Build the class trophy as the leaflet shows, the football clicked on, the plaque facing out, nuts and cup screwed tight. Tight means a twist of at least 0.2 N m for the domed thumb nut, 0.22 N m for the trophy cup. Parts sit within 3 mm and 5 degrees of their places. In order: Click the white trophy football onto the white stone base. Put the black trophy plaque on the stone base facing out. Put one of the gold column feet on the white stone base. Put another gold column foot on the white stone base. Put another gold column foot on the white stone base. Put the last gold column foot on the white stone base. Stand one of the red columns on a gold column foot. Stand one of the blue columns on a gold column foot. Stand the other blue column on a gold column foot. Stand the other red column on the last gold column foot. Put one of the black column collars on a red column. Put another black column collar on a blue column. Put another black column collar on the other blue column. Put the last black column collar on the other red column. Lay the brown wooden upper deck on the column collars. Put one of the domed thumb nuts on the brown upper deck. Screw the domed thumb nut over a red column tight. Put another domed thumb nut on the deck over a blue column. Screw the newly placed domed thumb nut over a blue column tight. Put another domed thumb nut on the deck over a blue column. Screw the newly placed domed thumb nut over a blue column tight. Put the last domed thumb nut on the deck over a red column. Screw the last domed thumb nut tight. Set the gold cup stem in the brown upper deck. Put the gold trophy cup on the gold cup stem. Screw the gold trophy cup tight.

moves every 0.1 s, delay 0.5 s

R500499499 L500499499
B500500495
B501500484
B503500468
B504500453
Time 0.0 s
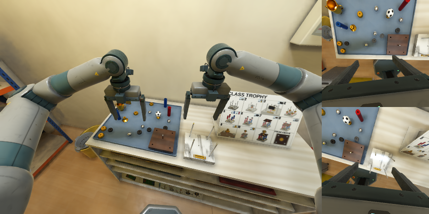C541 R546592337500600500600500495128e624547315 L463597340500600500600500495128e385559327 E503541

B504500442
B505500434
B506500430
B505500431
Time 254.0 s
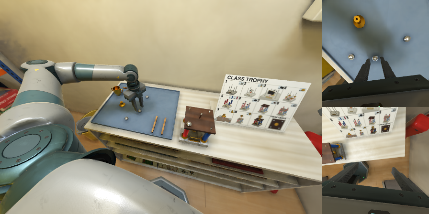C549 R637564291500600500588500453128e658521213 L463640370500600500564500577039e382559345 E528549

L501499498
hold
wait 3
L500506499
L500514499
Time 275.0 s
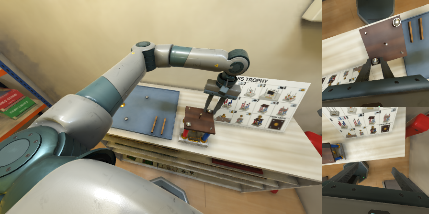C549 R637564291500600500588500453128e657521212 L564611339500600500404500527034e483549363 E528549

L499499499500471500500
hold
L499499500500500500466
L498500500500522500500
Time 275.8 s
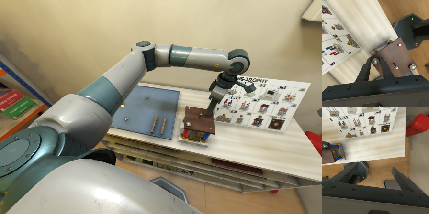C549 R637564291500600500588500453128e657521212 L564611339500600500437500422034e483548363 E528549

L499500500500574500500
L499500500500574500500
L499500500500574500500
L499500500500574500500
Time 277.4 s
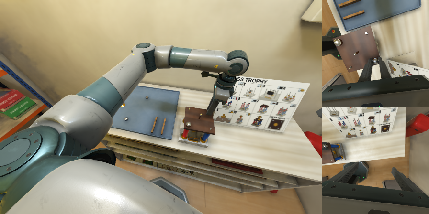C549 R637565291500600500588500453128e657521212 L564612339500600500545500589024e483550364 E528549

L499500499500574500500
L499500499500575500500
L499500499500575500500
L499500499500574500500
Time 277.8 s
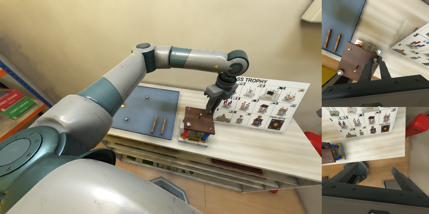C549 R637565291500600500588500453128e657521212 L564612339500600500596500528024e483550364 E528549

L499500499500574500500
L499500499500574500500
L498500500500571500500
L498500500500551500500
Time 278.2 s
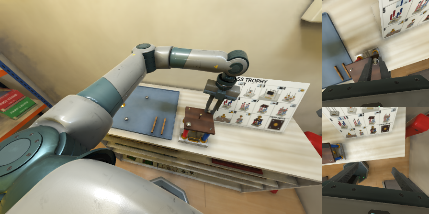C549 R637565291500600500588500453128e657521212 L564612339500600500580500440024e483551363 E528549

L498500500500529500500
hold
hold
hold
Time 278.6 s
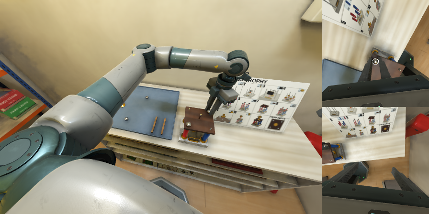C549 R637565291500600500588500453128e657521212 L564612339500600500521500402024e483551363 E528549

hold
L499500500500477500514
L499500500500454500510
L499500499500436500500
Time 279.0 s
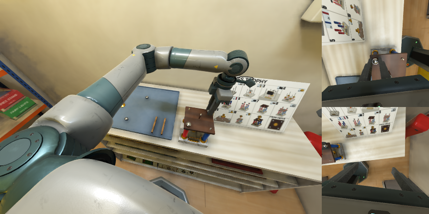C549 R637565291500600500588500453128e657521212 L564612339500600500486500401024e483551364 E528549

L499499499500430500500
L498499499500427500500e501498500
L498498499500426500500
L498498499500426500500
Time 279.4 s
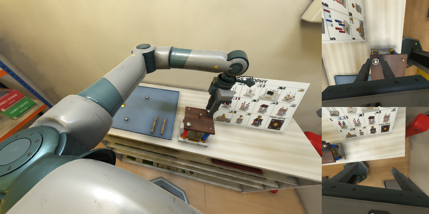C549 R637565291500600500588500453128e657521212 L564612340500600500497500400038e483551364 E528549

L499499499500426499500
L499499500500426499500
L499499500500426500500
L499499500500426500500
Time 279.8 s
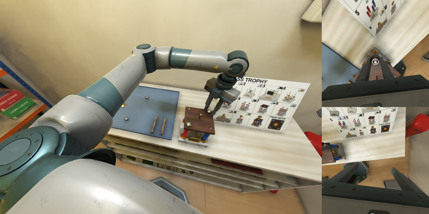C549 R637565291500600500588500453128e657521212 L564612339500600500567500426034e483551363 E528549

L499499499500426500500
L499499499500426500500
L499499499500426499500
L498499499500426499500
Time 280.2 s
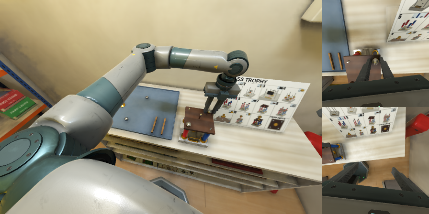C549 R637565291500600500588500453128e657521212 L564612339500600500600500499034e483550364 E528549

L498499500500426500500
L498499500500426500500e502497499
L499499500500426500500
L499499499500426500500
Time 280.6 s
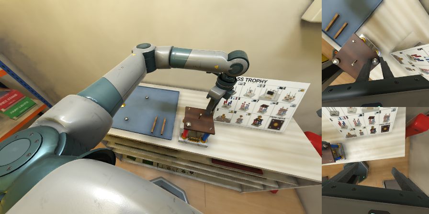C549 R637565291500600500588500453128e657521212 L564612339500600500569500573034e483550363 E528549

L499499499500426500500
L498499499500426500500
L498499500501426500500
L498499500501426500500
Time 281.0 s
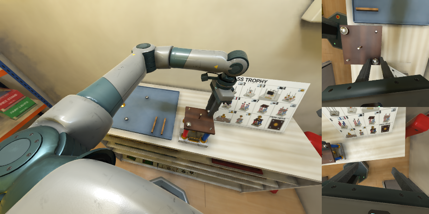C549 R637565291500600500588500453128e657521212 L564612339500600500494500600034e483550363 E528549

L499499500500426500500
L499500499500426499500
L499500499500426499500
L498499499500426500500
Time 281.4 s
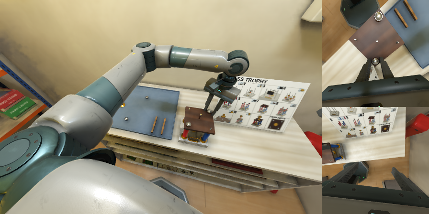C549 R637565291500600500588500453128e657521212 L564612339500600500423500563034e483549363 E528549

L498499500500430500500
L499499500500449500500
L499499500500471500500
hold
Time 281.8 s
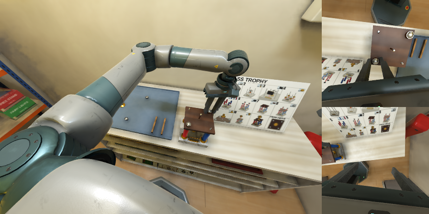C549 R637565291500600500588500453128e657521212 L564612339500600500401500486034e483549363 E528549

L498499499500500500466
L498499499500521500500
L499499499500544500500
L499499500500562500500
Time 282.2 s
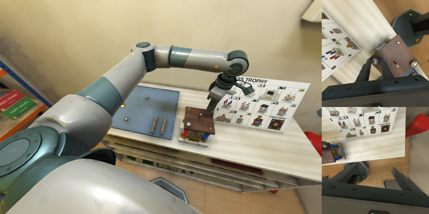C549 R637565291500600500588500453128e657521212 L564612339500600500433500426034e483549364 E528549

L499499500500570500500
L499499500500573500500
L499499500500574500500
L499499500500574500500
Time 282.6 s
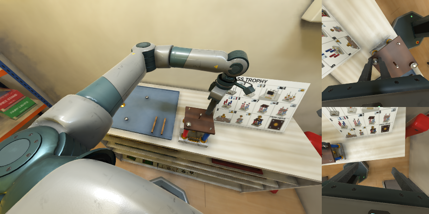C549 R637565291500600500588500453128e657521212 L564612339500600500429500430023e483549363 E528549

L499499500500574500500
L499499500500574500500
L499499500500574500500
L499499500500574500500
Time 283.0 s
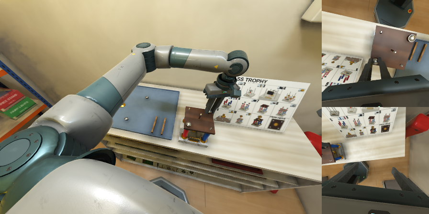C549 R637565291500600500588500453128e657521212 L564612339500600500400500498023e483550364 E528549

L499499500500574500500
L499499500501574500500
L499499500501574500500
L499499500500574500500
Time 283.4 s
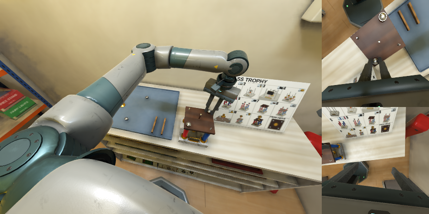C549 R637565291500600500588500453128e657521212 L564612339500600500438500579023e483550364 E528549

L499499500500574500500
L499499500500575500500
L499499500500575500500
L499499500500574500500
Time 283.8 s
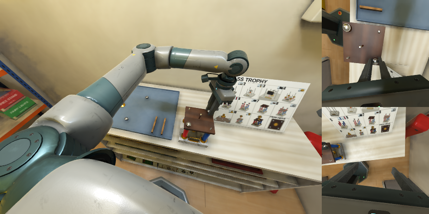C549 R637565291500600500588500453128e657521212 L564612339500600500505500600023e483551364 E528549

L499500500500574500500
L499500500500574500500
L499500500500574500500
L499500500500574500500
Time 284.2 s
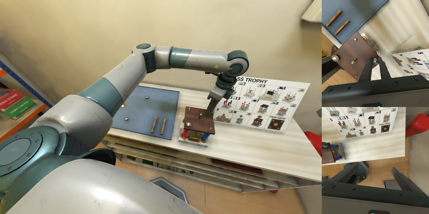C549 R637565291500600500588500453128e657521212 L564612339500600500577500564023e483551364 E528549

L499500500500574500500
L499500500500574500500
L499500500500574500500
L499500500500574500500
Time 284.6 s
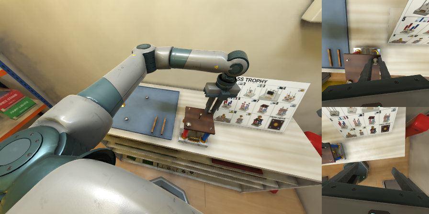C549 R637565291500600500588500453128e657521212 L564612339500600500599500487023e483551364 E528549

L499500500500571500500
L499500500500552500500
hold
L499500500500512500500
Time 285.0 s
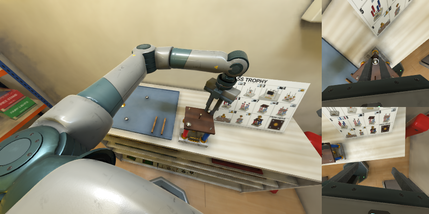C549 R637565291500600500588500453128e657521212 L564612339500600500558500419023e483551364 E528549

hold
hold
hold
hold
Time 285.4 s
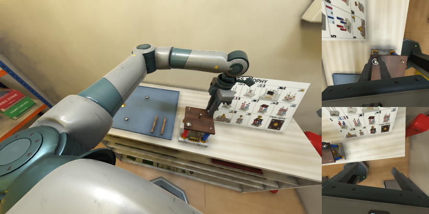C549 R637565291500600500588500453128e657521212 L564612339500600500492500400023e483551364 E528549

L499499500500476500514e500498501
L499499500500452500511
L499499500500433500500
L498499499500426499500
L498499498500424499500
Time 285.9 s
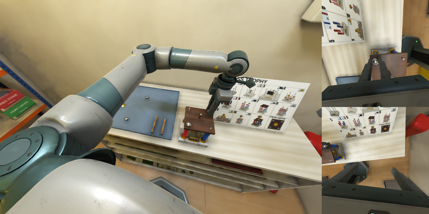C549 R637565291500600500588500453128e657521212 L564612339500600500485500401023e483551364 E528549

L498499499500423499500
L499499499500423500500
L499499500500423500500
L499499499500423500500
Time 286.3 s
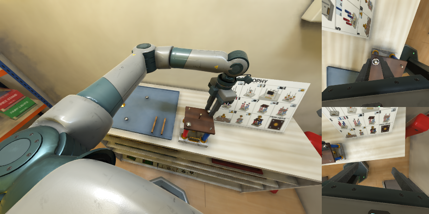C549 R637565291500600500588500453128e657521212 L564612340500600500524500403034e483550363 E528549

L498499499500423499500
Re500501502 L498499499500423499500e500498500
L498499500500423499500
L499499500500422500500
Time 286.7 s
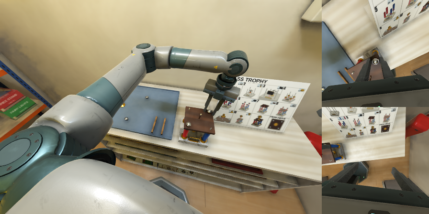C549 R637565291500600500588500453128e657521212 L564612339500600500589500454034e483551364 E528549

L499499500500422500500
L499499499500423500500
L499499499500423499500
L499499499500423499500
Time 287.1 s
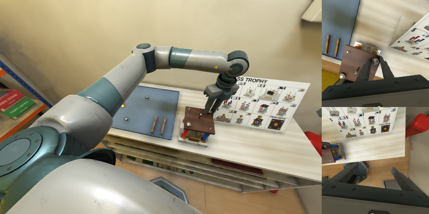C549 R637565291500600500588500453128e657521212 L564612339500600500593500537034e483550363 E528549

L498499500500423499500
L498499500500423500500
L498499500500423500500
L499499499500423500500
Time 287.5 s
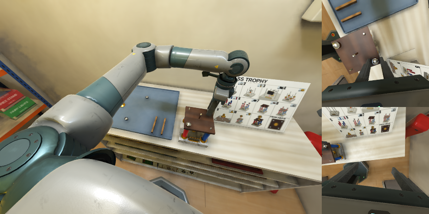C549 R637565291500600500588500453128e657521212 L564612339500600500533500595034e483550363 E528549

L499499499500427500500
L499499499500446500500
hold
hold
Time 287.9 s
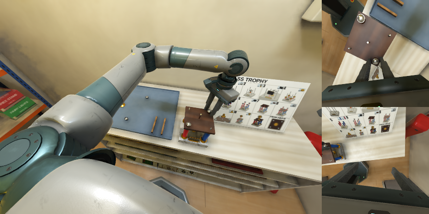C549 R637565291500600500588500453128e657521212 L564612339500600500450500587034e483550363 E528549

L499499500501500500465
L499499500500521500500
L499499500500544499500
L499499500500561500500
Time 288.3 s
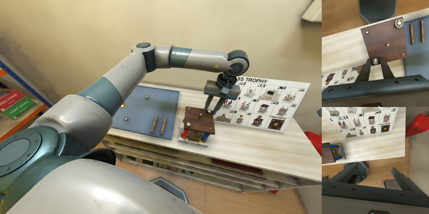C549 R637565291500600500588500453128e657521212 L564612339500600500403500525034e483550363 E528549

L499499500500570500500
L499499500500572500500
L499499500500573500500
L499499500500573500500
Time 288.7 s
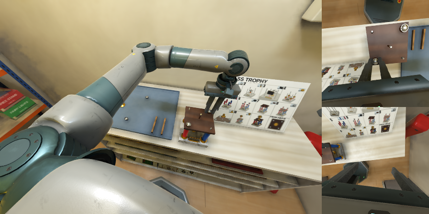C549 R637565291500600500588500453128e657521212 L564612339500600500402500521024e483550363 E528549

L499499500500573500500
L499499500500573500500
L499499500500574500500
L499499500500574500500
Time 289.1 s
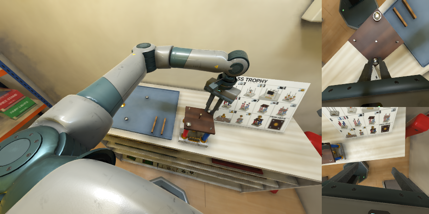C549 R637565291500600500588500453128e657521212 L564612339500600500439500579023e483550363 E528549

L499499500500572500500
L499499500500562500500
L499499500500551500500
L499499500500542500500
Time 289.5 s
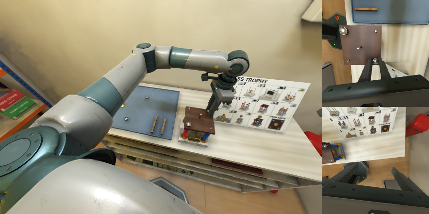C549 R637565291500600500588500453128e657521212 L564612339500600500516500599023e483550363 E528549

L499499500500538500500
L499499500500537500500
L499499500500537500500
L499499499500537500500
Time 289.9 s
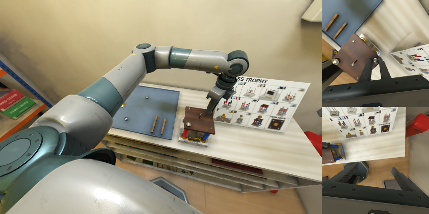C549 R637565291500600500588500453128e657521212 L564612339500600500581500559023e483551364 E528549

L499499499500537500500
L499499499500537500500
L499499499500537500500
L499499500500537500500
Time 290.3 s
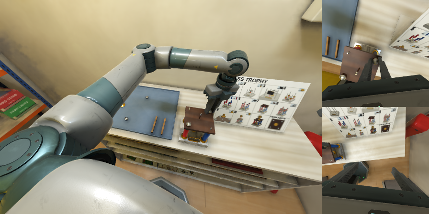C549 R637565291500600500588500453128e657521212 L564612339500600500598500518024e483551364 E528549

L499499500500537500500
L499499500500536500500e501498500
L499499499500535500500
L498499499500526500500
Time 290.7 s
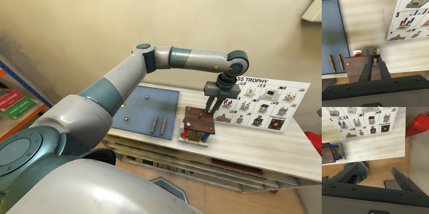C549 R637565291500600500588500453128e657521212 L564612339500600500598500478024e483551363 E528549

hold
hold
hold
hold
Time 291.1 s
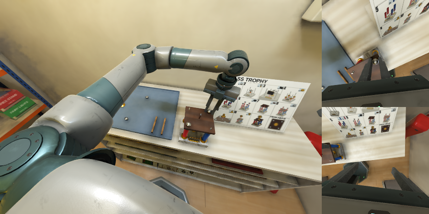C549 R637565291500600500588500453128e657521212 L564612339500600500582500442024e483551363 E528549

hold
L499499500500511499500
L499499500500521499500
L499499499500529500500
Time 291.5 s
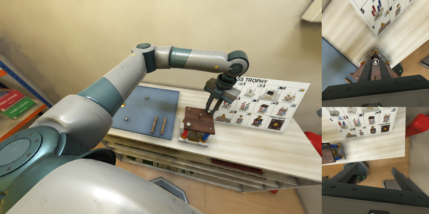C549 R637565291500600500588500453128e657521212 L564612339500600500567500426024e483550363 E528549

L498499499501531500500
L498499499501532500500
L499499500500533500500
L499499500500533500500
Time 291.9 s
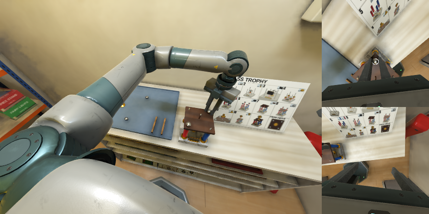C549 R637565291500600500588500453128e657521212 L564612339500600500563500422024e483550363 E528549

L499499500500531500500
L498499499500523500500
L498499499500514500500
hold
